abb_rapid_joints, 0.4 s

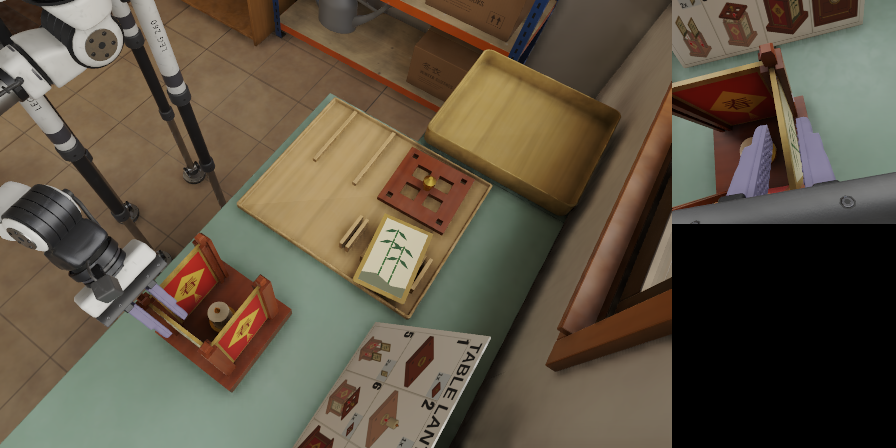R joints 80 85 -73 114 -98 69 16, 777 -149 202, 62 19 -76, 29 -96 0, 23. Torso joints 642. Base. Camera 1050 -83 875, -33 31 -89, 62 78 4
MoveAbsJ [80.5,85.4,-73.1,113.9,-98.3,68.6,16.5], vmax, fine, tool0;
g_MoveTo 23.0;
Set_torso [641.8];
Set_base [0.0,0.0,0.0];

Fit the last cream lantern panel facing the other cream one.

MoveAbsJ [80.3,90.2,-70.7,119.2,-98.6,71.9,22.7], vmax, fine, tool0;
g_MoveTo 49.0;
Set_base [0.0,-0.2,0.0];
